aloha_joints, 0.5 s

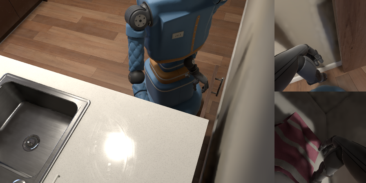R joints 29 15 -2 63 -28 -75 64, 530 -478 542, -19 -15 -97, 43 -90 6, 79, tips 14 -8 123, 27 87 125, 6 87 125, -16 87 121. L joints -17 0 -39 95 -56 -68 111, 277 82 490, 16 -18 -97, -60 -80 5, 33, tips 17 -22 124, 26 -71 125, 6 -71 125, -15 -72 121. Torso joints 243. Camera 990 -549 1817, -55 15 -82, 38 92 -8
[-0.293, 0.000, -0.678, 1.666, -0.973, -1.186, 1.938, 0.34, 0.017, -0.022, 0.124, 0.026, -0.071, 0.125, 0.006, -0.071, 0.125, -0.015, -0.072, 0.121, 0.509, 0.255, -0.041, 1.107, -0.486, -1.310, 1.123, 0.82, 0.014, -0.008, 0.123, 0.027, 0.087, 0.125, 0.006, 0.087, 0.125, -0.016, 0.087, 0.121, 0.243]

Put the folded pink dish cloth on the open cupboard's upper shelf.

[-0.292, -0.001, -0.678, 1.666, -0.972, -1.187, 1.938, 0.34, 0.017, -0.022, 0.124, 0.026, -0.072, 0.125, 0.006, -0.071, 0.125, -0.015, -0.071, 0.121, 0.514, 0.279, -0.050, 1.090, -0.456, -1.251, 1.070, 0.82, 0.014, -0.009, 0.123, 0.028, 0.087, 0.125, 0.006, 0.087, 0.125, -0.017, 0.087, 0.121, 0.243]
